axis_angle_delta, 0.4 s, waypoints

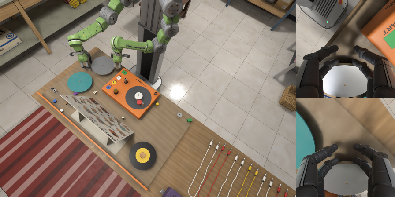R 492 -191 46, -6 6 -100, -76 -64 1, 34, tips 19 -25 146, 18 25 147, -18 25 146, -18 -25 147. L 343 -14 46, 5 -6 -100, 77 64 0, 33, tips 18 25 146, 18 -25 146, -18 -25 146, -18 25 146. Base. Camera 876 588 1114, -39 -20 -90, -61 78 10

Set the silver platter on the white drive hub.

right position: -0.5 0.7 0.0; gripper: 3.4; thumb: 0.0 0.1 0.0; index: 0.0 0.0 0.0; middle: 0.0 0.0 0.0; ring: 0.0 -0.1 0.0
left position: 0.6 -0.7 0.0; rotation: -0.80 -0.56 -0.23 0.1; gripper: 3.4; thumb: 0.0 0.1 0.0; index: 0.0 -0.1 0.0; middle: 0.0 0.0 0.0; ring: 0.0 0.1 0.0
base: 0.0 0.0 0.0
